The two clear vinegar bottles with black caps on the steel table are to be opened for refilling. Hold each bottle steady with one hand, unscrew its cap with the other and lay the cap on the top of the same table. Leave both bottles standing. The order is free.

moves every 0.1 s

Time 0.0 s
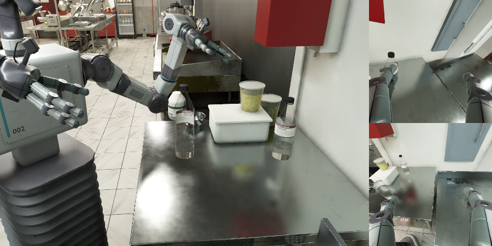C525 R444553388584551518520501402126t500425646i512574647m488574647e332582339 L529554507567538436446467423126t500575645i512426647m488426647e463618568

R498499500 L498498500
R498495500 L498495501e498495504
R497487501e499489502 L497487501e494485511
R497478501e497480503 L497478501500500499500e492474515
R497473501e498476504 L497472501e493468515
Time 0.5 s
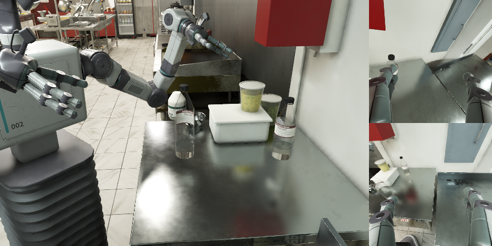C525 R444547388584550518520501402126t500425646i512574647m488574647e331578340 L529548507567538436445467423126t500575645i512426647m488426647e461612571

R498473500e499475504 L498472500e495468513
R499476500e499477504 L499475499e495470510
R500484499e495481504 L500483498e492477507
R500491498e495487503 Le492485505
hold
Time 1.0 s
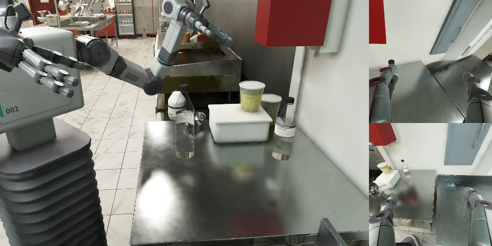C525 R444539388584551518520501402126t500425646i512574647m488574647e330566342 L529540507567538437445468423126t500575645i512426647m488426647e458599576

hold
L499498500500500500500
hold
Lt500498500i500502500m500502500
L492501505500501500500t500497501i500502501m500502501
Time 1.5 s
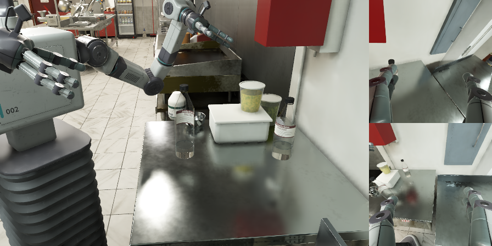C525 R444539388584551518520501402126t500425646i512574647m488574647e329567342 L529540507567538436445467423126t500574646i512427647m488427647e458599576

L486505511500502499500t500488504i500509503m500509503
R498498500 L479512518500505497500t500498500i500503500m500503500
L473517524501507496500t500492502i500506502m500506502
L468523529501509495500t500505497i500496498m500496498
L466528532501511494500t500499500i500501500m500501500
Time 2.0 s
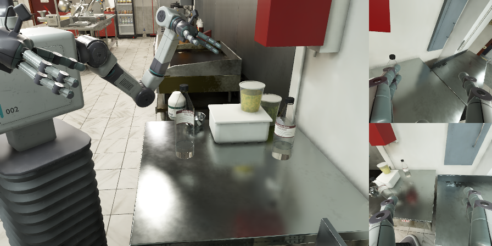C525 R444539388584551518520501402126t500425646i512574647m488574647e330567342 L517549518562534430435472429120t500568647i512431648m488431648e447612572

L466533532501512493500t500491502i500508501m500508501
L467536531501513492500t500502499i500499499m500499499
L469540528501513492500
L473542526501513492500e453520485
L475545524500514491500e452515488
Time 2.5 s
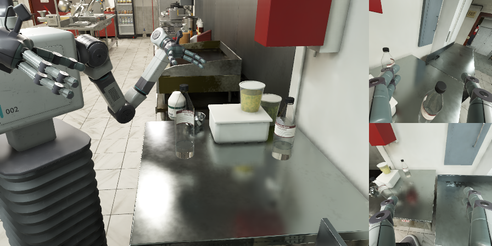C525 R444539388584551518520501402126t500425646i512574647m488574647e330567342 L502569532550527418418483445122t500570646i512431647m488431647e424628561

L476546523500513491500e449508495
L477548522499512491500e453505493
L478546521499511492500e457499499
L480546520499510492500e464498498
L481541518500508494500
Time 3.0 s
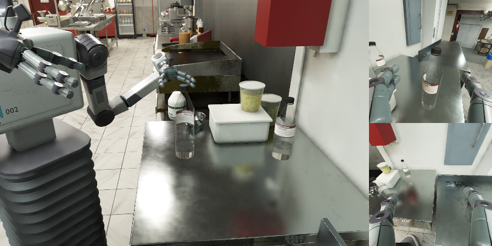C525 R444539388584551518520501402126t500425646i512574647m488574647e330567342 L490594543536519409407496463123t500571646i512431647m488431647e400631558

L485532514500506495500
L488524510500504497500e486498499
L493512505e490496504
L496505503500501500500e494497504
hold
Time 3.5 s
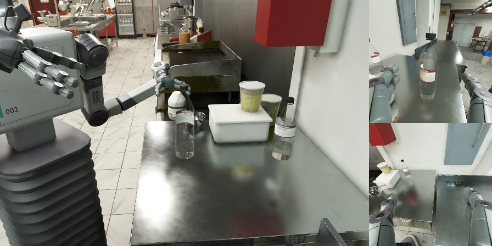C525 R444539388584551518520501402126t500425646i512574647m488574647e330567342 L486603547532517407405499467123t500571646i512431647m488431647e394630557

hold
hold
hold
L499498500
L499497500
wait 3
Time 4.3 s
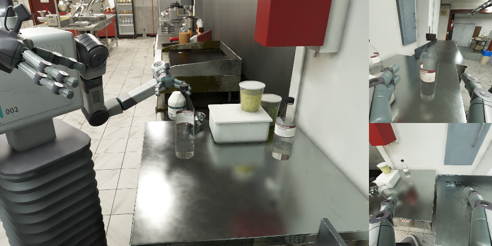C525 R444539388584551518520501402126t500425646i512574647m488574647e330567342 L486602547532517407405499467123t500571646i512431647m488431647e394630557

L501503493t500495500i500504500m500504500
L504508484499500499500
L508514473497500498500t500495500i500504500m500504500
L512517465495500498500t500497500i500504500m500504500
L515519457494500498500i500504500m500504500
